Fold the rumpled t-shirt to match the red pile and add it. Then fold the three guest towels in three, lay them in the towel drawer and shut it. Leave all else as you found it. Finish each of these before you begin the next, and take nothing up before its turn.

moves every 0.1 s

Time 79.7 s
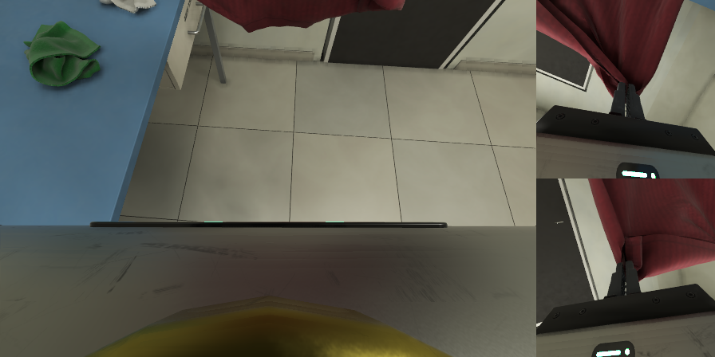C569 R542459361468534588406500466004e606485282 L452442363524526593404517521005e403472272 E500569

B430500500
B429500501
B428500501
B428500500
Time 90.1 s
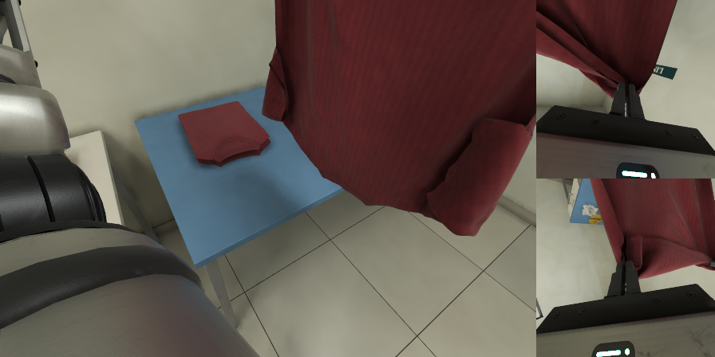C546 R568471315520538590402500522004e596480212 L506453384549524584413507549005e431491322 E542545

R472502512500497500500 L473502516501492500500
R472502512500497500500 L474501516501492500500
R472502512499497500500 L474501516502492501500
R472502512499497500500 L474502516502493501500
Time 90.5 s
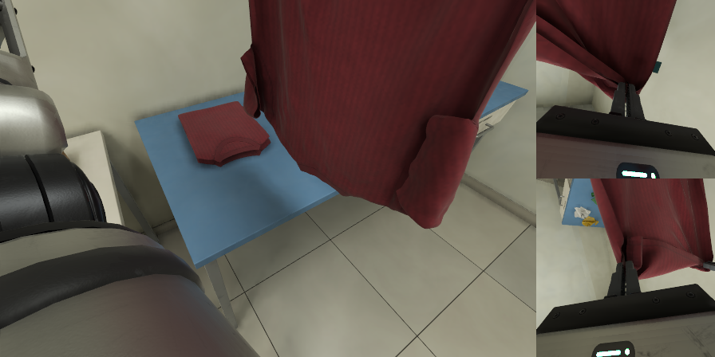C546 R555472321516539591402501517004e590477219 L494453391539522589408506539005e428494322 E542545

R472502512 L474502516501493501500
R472502512500497500500 L474502516501492501500
R472502512500497500500 L473502516502492501500
R472502512499497501500 L473501516502492501500
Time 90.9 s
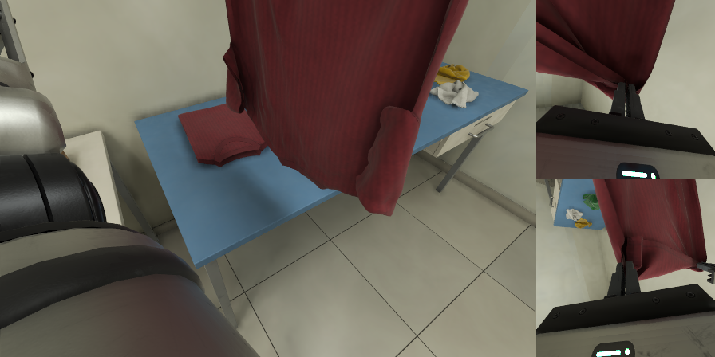C546 R542473326513540591401500514004e583475226 L482454398528521594404503528005e425497322 E542545

R472502512499497500500 L473501516501492501500
R472502511500497500500 L474502515501493501500
R472502511500497500500 L474501515502493501500
R472502512500497500500 L473501515502492501500
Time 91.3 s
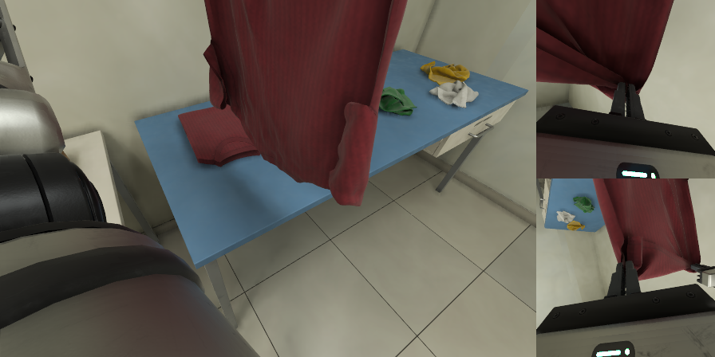C546 R530474331509541591400500509004e575474232 L470455405517520596402502518005e424499323 E542545

R472502512500497500500 L473502516501492501500
R472502512499497500500 L474502516501493501500
R472502512499497500500 L474501515502493500500
R474502511500497500500 L475501514502493500500
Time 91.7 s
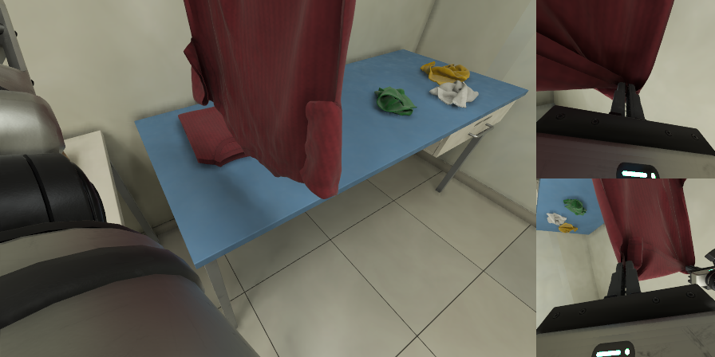C546 R517475336505543590400500505004e565475239 L458456411507518598400501507005e423501323 E542545

R484501506 L485501509501495501500
hold
L501499499
hold
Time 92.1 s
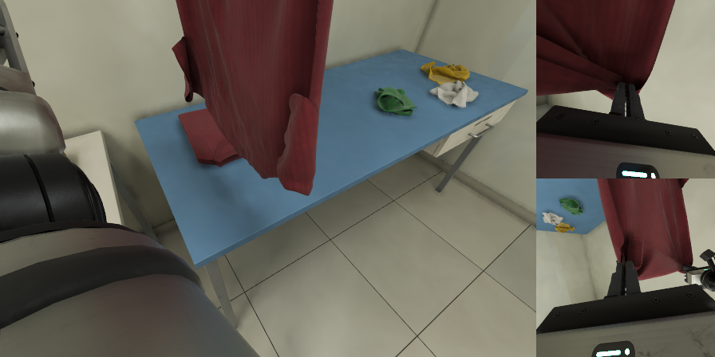C546 R514475337504542591400500504004e562475240 L455456413504517598400500504005e422501323 E542545

hold
hold
hold
L500500500
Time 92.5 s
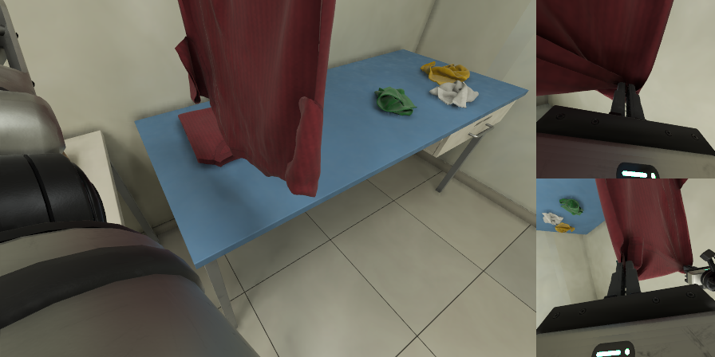C546 R514475337504542591400500504004e562475240 L455456413504517598400500504005e422501323 E542545

hold
hold
hold
hold
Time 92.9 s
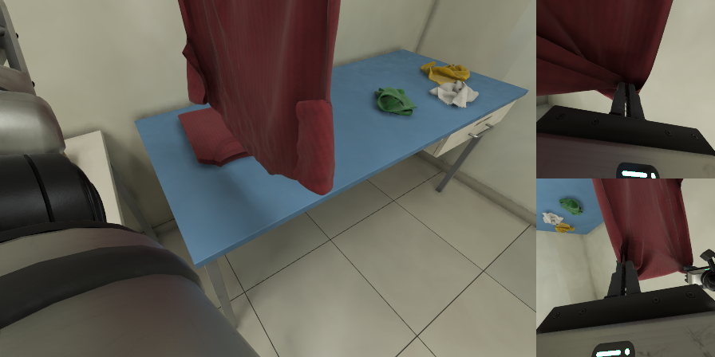C546 R514475337504542591400500504004e562475240 L455456413504517598400500504005e422501323 E542545

hold
hold
hold
hold
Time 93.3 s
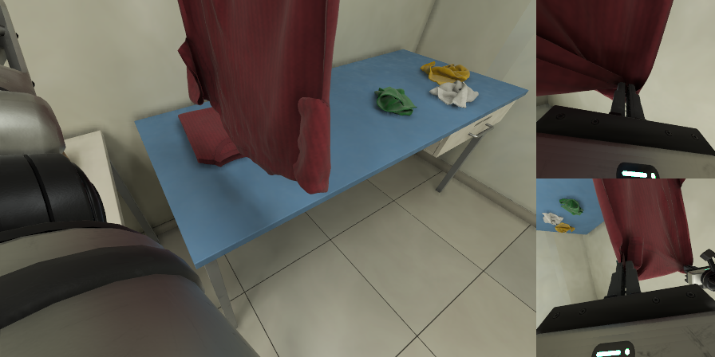C546 R514475337504542591400500504004e562475240 L455456413504517598400500504005e422501323 E542545

hold
hold
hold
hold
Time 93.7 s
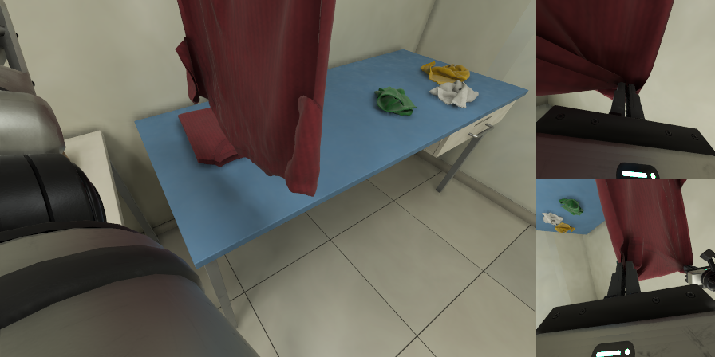C546 R514475337504542591400500504004e562475240 L455456413504517598400500504005e422501323 E542545

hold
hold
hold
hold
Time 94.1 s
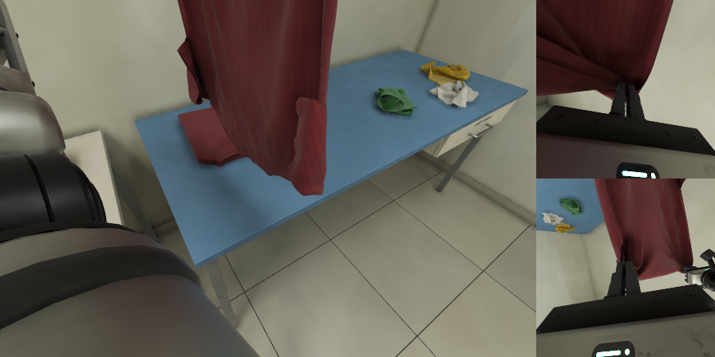C546 R514475337504542591400500504004e562475240 L455456413504517598400500504005e422501323 E542545

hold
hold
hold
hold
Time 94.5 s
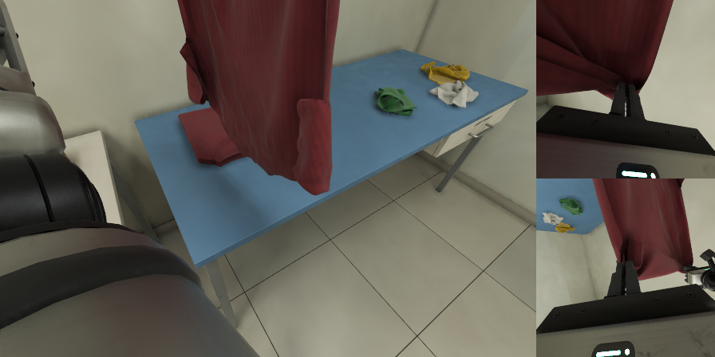C546 R514475337504542591400500504004e562475240 L455456413504517598400500504005e422501323 E542545

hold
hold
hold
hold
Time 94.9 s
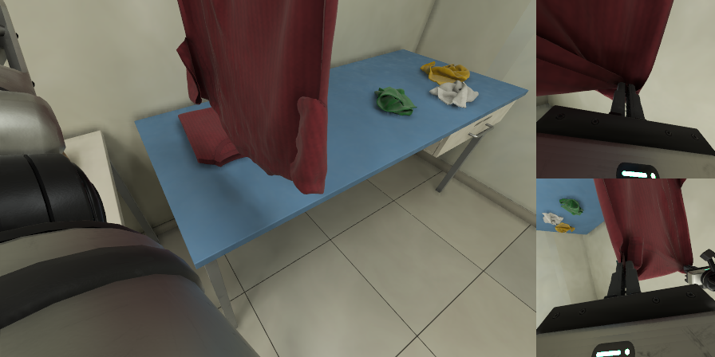C546 R514475337504542591400500504004e562475240 L455456413504517598400500504005e422501323 E542545

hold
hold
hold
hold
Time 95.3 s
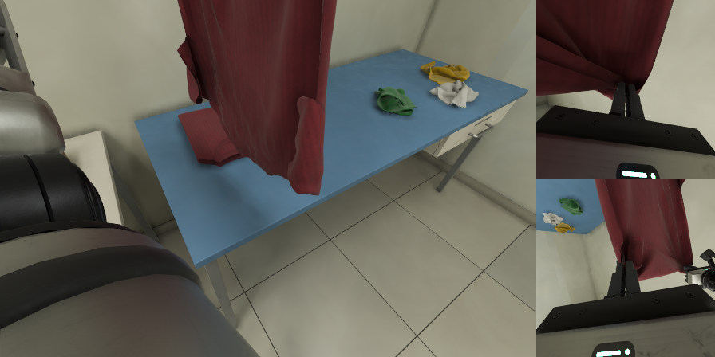C546 R514475337504542591400500504004e562475240 L455456413504517598400500504005e422501323 E542545

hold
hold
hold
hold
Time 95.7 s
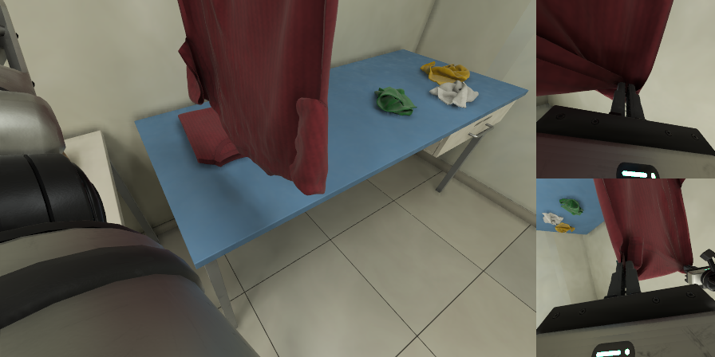C546 R514475337504542591400500504004e562475240 L455456413504517598400500504005e422501323 E542545

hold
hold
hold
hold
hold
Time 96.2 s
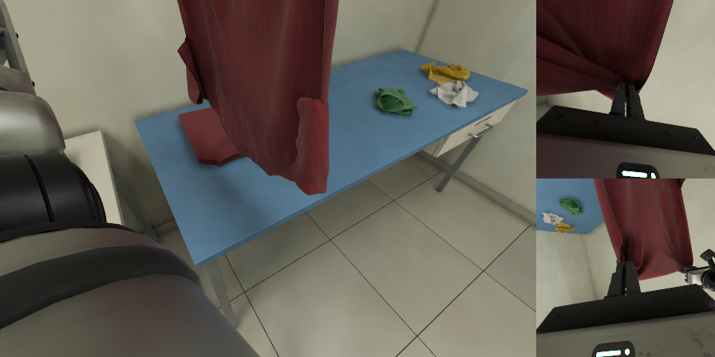C546 R514475337504542591400500504004e562475240 L455456413504517598400500504005e422501323 E542545

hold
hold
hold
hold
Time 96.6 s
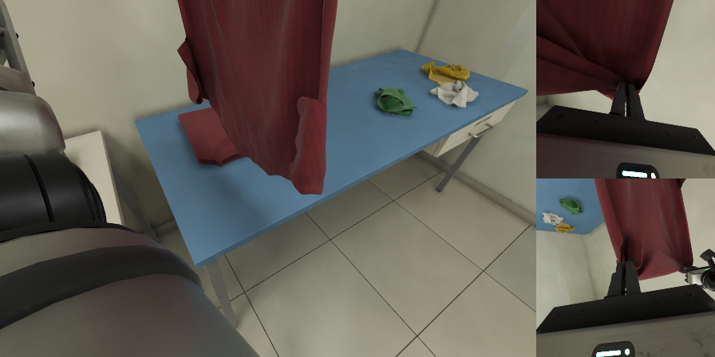C546 R514475337504542591400500504004e562475240 L455456413504517598400500504005e422501323 E542545

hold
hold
R501510501496500501500 L501510501
R502522501492500501500 L502521501
R502526502490500501500 L502526503
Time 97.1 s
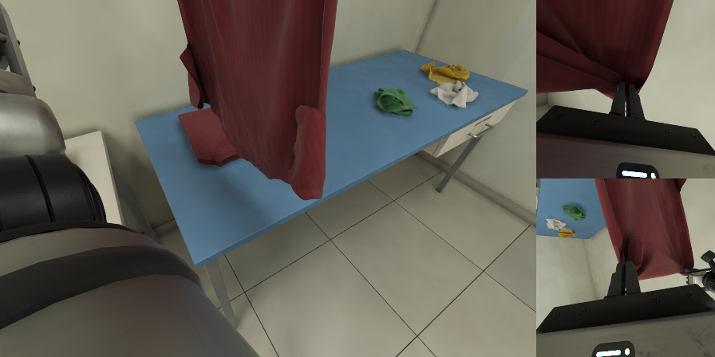C546 R515479337504546589400500504004e562476242 L455459413504517598400500504005e420505323 E542545

R502526502490500500500 L502526503
R502525502490500500500 L502525502
R504524502491500501500 L503524502
R510521506495500501500 L509521507
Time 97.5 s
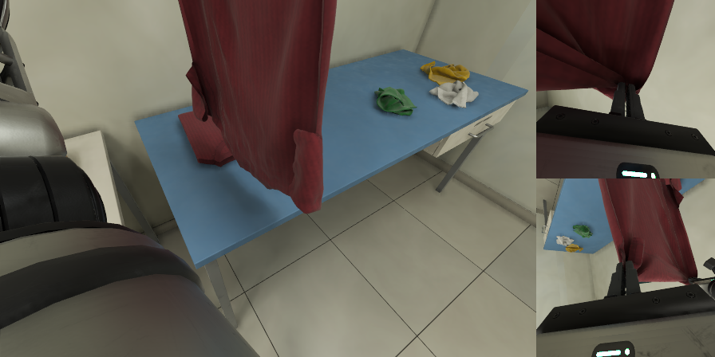C546 R516491339503560580400500504004e562480245 L457472414504517598400500504005e417512323 E542545

R516517511498500500500 L516517512
R519515514 L520515514
R520514514 L519515514
R519514513 L518515513
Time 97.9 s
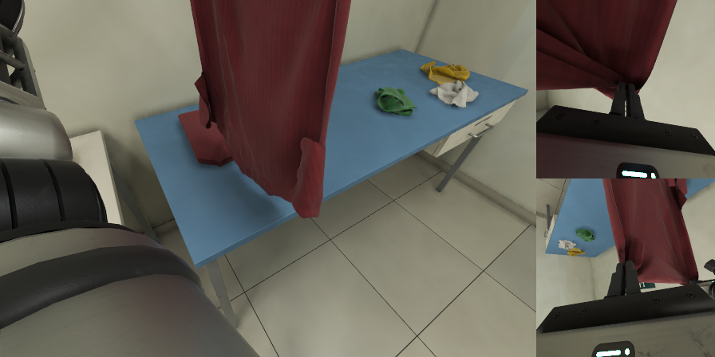C546 R524499344503562579400500504004e567484248 L464479420504517598400500504005e419512325 E542545

R518515513 L518515513499500500500
R518516513 L518516513
R518516513 L518516513499500500500
R518516513 L517516514499500500500e511494504
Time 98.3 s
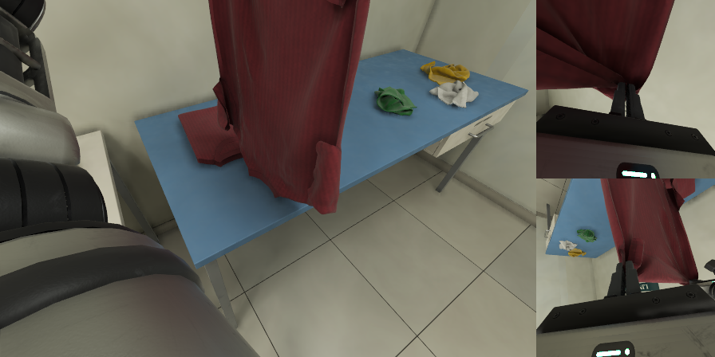C546 R532506350503562579400500504004e571489250 L472487426504519598400500504005e424511328 E542545

R517515513 L517515513499500500500
R516516512 L516515511499500500500
R515517511499500500500 L515517511498500500500
R515517511 L514517511498500500500
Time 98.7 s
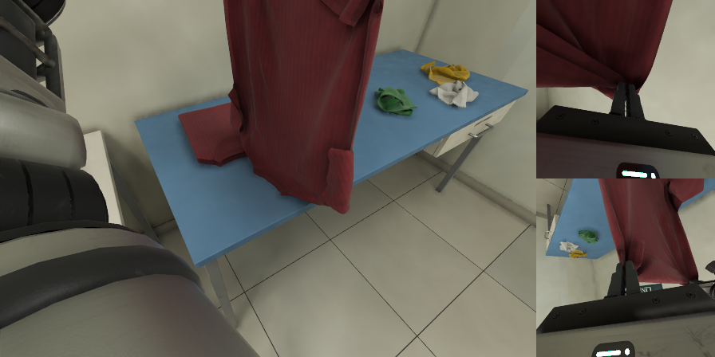C546 R539513356503562578400500504004e573494253 L479494432504521598400500504005e430509331 E542545

R514517510 L514517511
R515517510 L514517510499500500500
R515516511 L515517510498500500500
R515517511 L514517511
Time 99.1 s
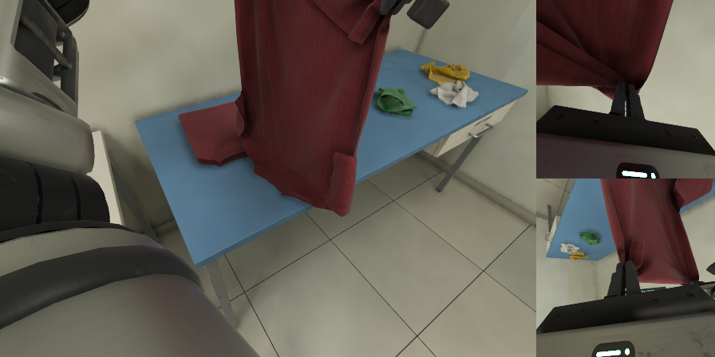C546 R545521361503563578400500504004e575499255 L486502437504524597400500504005e436509333 E542545

R514517510 L515517511499500500500
R514517510 L514518511498500500500
R514516510500500500500 L514517510
R515517511 L514517510499500500500
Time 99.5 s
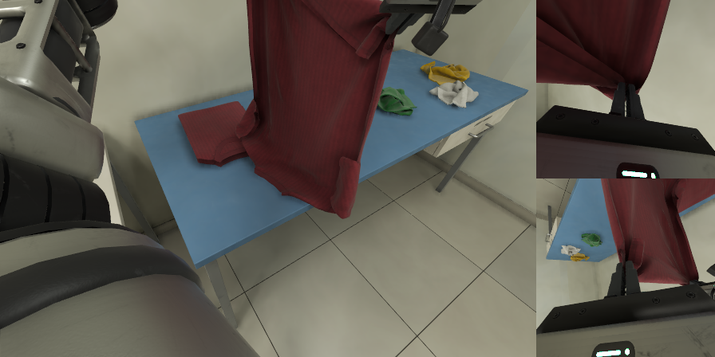C546 R552529366503563578400500504004e576505257 L492509442504526597400500504005e443510336 E542545

R515517511 L514517510499500501500
R514517510499500500500 L515517511498499500500
R514517510 L515517511
R514517511 L514517510499500500500
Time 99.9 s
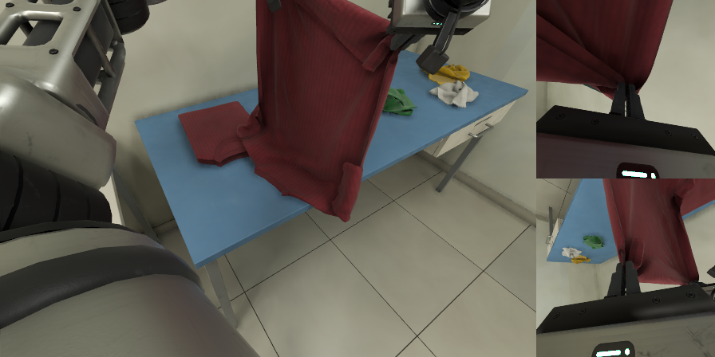C546 R558537371503564577400500504004e575511260 L499517447504528596400500504005e452511338 E542545

R514516510 L513516509
R508509506 L508509506499500500500
hold
L499499499
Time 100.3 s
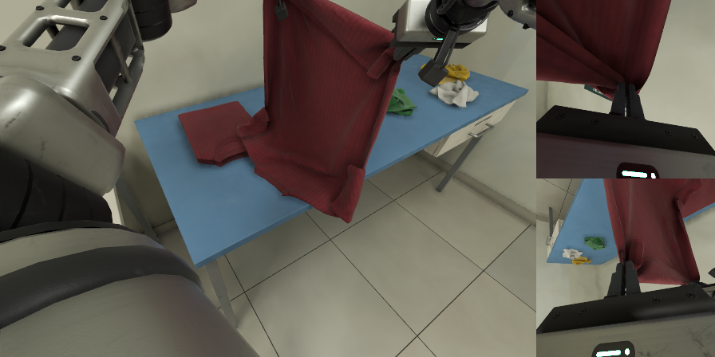C546 R562541374503564577400500504004e574515261 L502522450504529596400500504005e458513339 E542545

hold
hold
hold
hold
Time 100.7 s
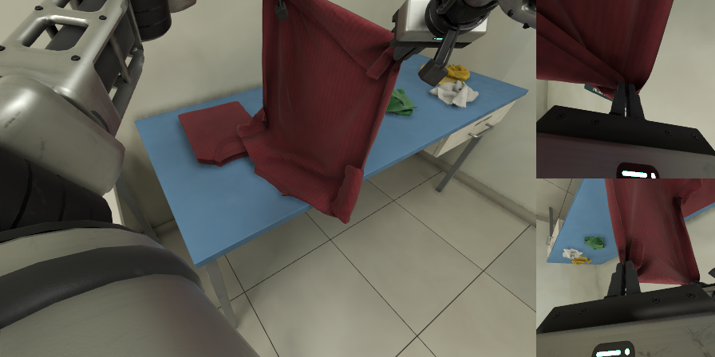C546 R562541374503563577400500504004e574515261 L502522450504529596400500504005e457513339 E542545

hold
hold
hold
hold
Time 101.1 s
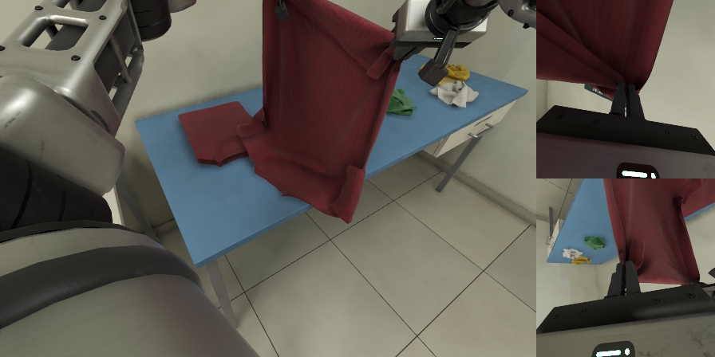C546 R562541374503563577400500504004e574515261 L502522450504529596400500504005e457513339 E542545

hold
hold
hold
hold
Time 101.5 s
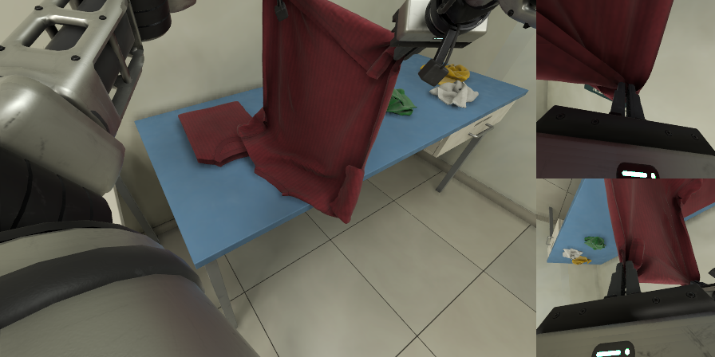C546 R562541374503563577400500504004e574515261 L502521450504529596400500504005e457513339 E542545

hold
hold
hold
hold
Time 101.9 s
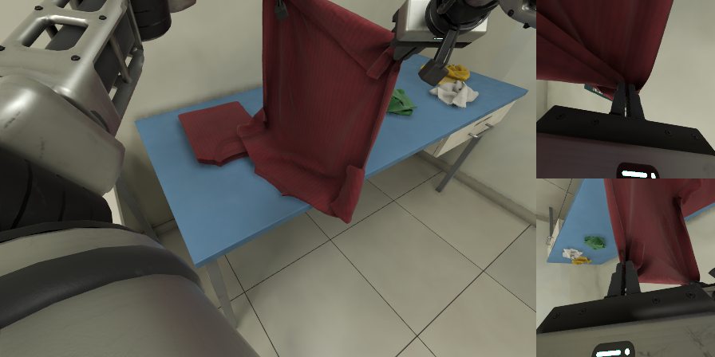C546 R562541374503563577400500504004e574515261 L502522450504529596400500504005e457513339 E542545

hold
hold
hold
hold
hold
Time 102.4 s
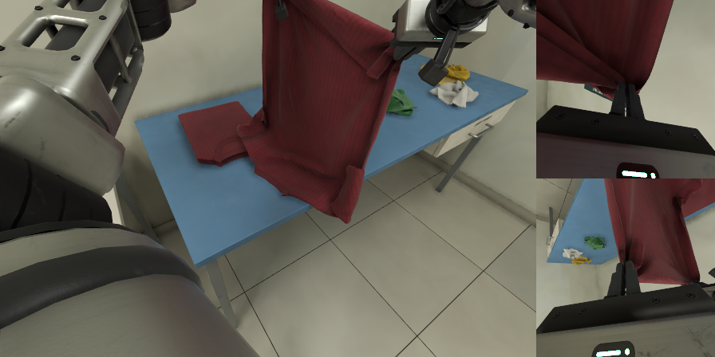C546 R562541374503563577400500504004e574515261 L502522450504529596400500504005e457513339 E542545

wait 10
R499500499 L499500499 B501500500
R498500498 L498500498 B502500500
R498500497 L497500498 B504500500
R497500496 L497500497 B505500500
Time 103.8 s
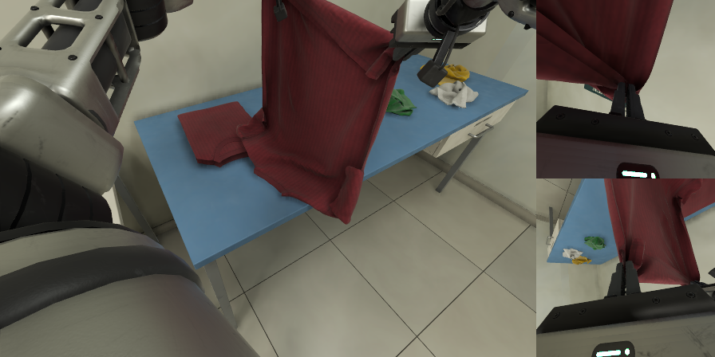C546 R561541373503563577400500504004e575514261 L501522449504529596400500504005e456513339 E542545

R496500496 L497500496 B506500500
R495500495 L495500495 B507500500
R495500493 L493499494 B508500500
R494500493 L494499493 B509500500
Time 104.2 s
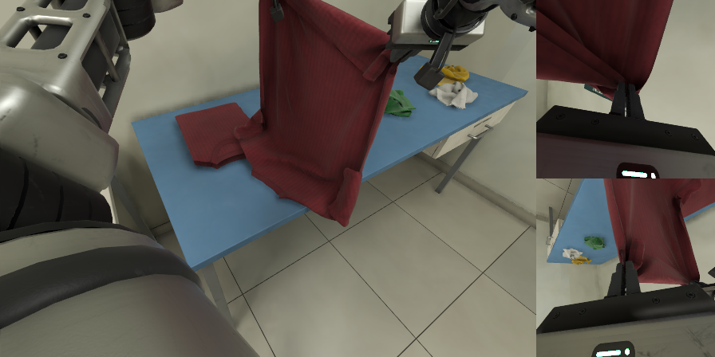C546 R559541371503563577400500504004e577513259 L499521446504529596400500504005e452513338 E542545

R493500492 L493500493 B510500500
R493500491 L492501492 B511500500
R492499491e504491495 L492500491 B512500500
R491500491 L492500491 B513500500
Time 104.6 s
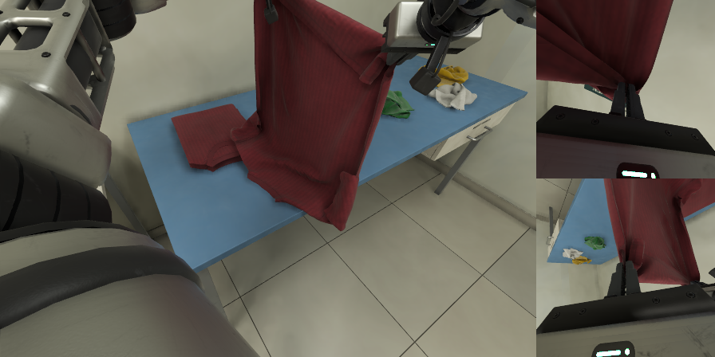C546 R556541367503563577400500504004e579510257 L496521443504529596400500504005e445513337 E542545

R491500490 L491500490e485499496 B514500500
R491500489 L490500490e485498496 B515500500
R490500489 L490500489 B515500500
R490500489 L490500489 B515500500
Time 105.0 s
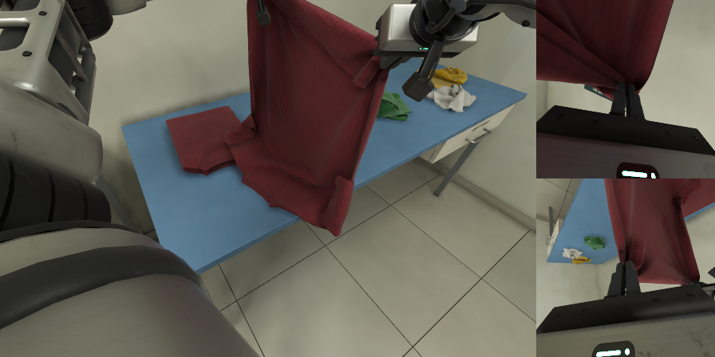C546 R552541362503563577400500504004e581507255 L492522438504529596400500504005e438513335 E542545

R489500488 L489499489 B515500500
R489499488 L489499488 B516500500
R489499488 L489500488 B517500500
R489500488 L489500489 B517500500
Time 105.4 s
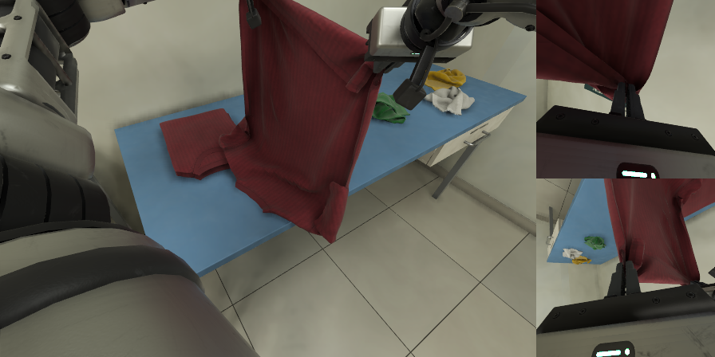C546 R547541357503563577400500504004e583504253 L487521432504529596400500504005e431515333 E542545

R489500488 L489500488 B516500500
R489500487 L489499488 B516500501
R489500487 L489499488 B516500501
R489500488 L489501488 B516500500
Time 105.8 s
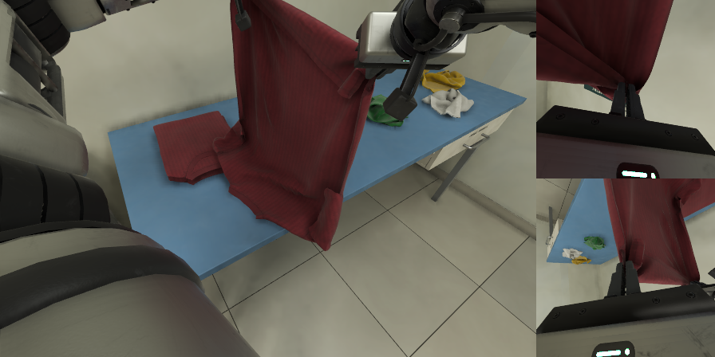C546 R542541351503563577400500504004e583502251 L483521427504529596400500504005e425517330 E542545

R490500488 L489501489 B516500500
R490499488 L489499489 B516500500
R490500489 L490499489 B515500500
R490500490 L490500490 B515500500
